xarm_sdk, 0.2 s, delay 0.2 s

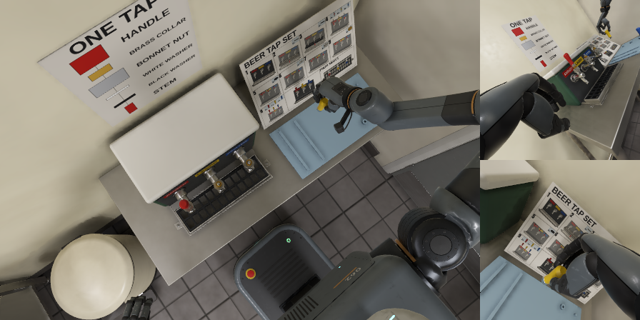R 451 -399 1018, 0 0 -100, 100 -8 0, 18, tips 17 28 123, 25 62 125, 6 62 124, -14 43 57. L 330 371 976, 37 -39 -84, -61 59 -54, 22, tips 17 -27 123, 25 -66 124, 6 -66 125, -14 -66 121. Base. Camera 316 44 2107, 15 -12 -98, -64 -76 0
right.set_servo_cartesian([450.7, -399.0, 1018.2, 179.9, 0.0, 85.4])
right.set_gripper_position(155)
right.move_thumb(17.0, 27.9, 123.0)
right.move_index(24.9, 61.9, 124.5)
right.move_middle(5.6, 61.9, 124.2)
right.move_ring(-13.5, 42.6, 56.6)
left.set_servo_cartesian([329.9, 370.9, 976.4, -147.6, -0.9, -134.8])
left.set_gripper_position(195)
left.move_thumb(16.5, -27.4, 123.2)
left.move_index(25.2, -65.9, 124.5)
left.move_middle(5.6, -65.8, 124.9)
left.move_ring(-14.3, -66.2, 121.0)
base.move(0.0, 0.0, 0.0)

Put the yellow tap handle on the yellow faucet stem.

right.set_servo_cartesian([450.0, -302.1, 1048.6, 179.6, 0.3, 85.5])
right.set_gripper_position(27)
right.move_thumb(18.0, 36.8, 121.0)
right.move_index(24.9, 57.2, 123.3)
right.move_middle(5.6, 57.0, 122.3)
right.move_ring(-13.4, 42.4, 56.8)
left.set_servo_cartesian([330.1, 370.7, 976.5, -147.6, -0.9, -134.8])
left.set_gripper_position(196)
left.move_thumb(16.8, -26.8, 122.9)
left.move_index(24.8, -66.0, 124.4)
left.move_middle(5.6, -65.6, 124.7)
left.move_ring(-14.0, -65.9, 121.0)
